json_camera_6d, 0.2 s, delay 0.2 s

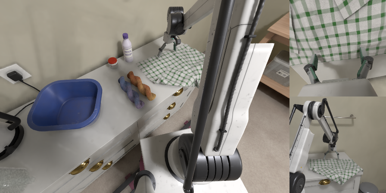R 165 -318 822, 0 52 85, -86 43 -26, 126. Camera 1386, 0 -52 -86
{"arm": {"position": [0.165, -0.318, 0.822], "rotation": [0.506, 0.738, -0.447, -0.862, 0.432, -0.264], "gripper": 0.126}}

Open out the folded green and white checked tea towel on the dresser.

{"arm": {"position": [0.165, -0.304, 0.846], "rotation": [0.507, 0.737, -0.447, -0.862, 0.433, -0.265], "gripper": 0.126}}
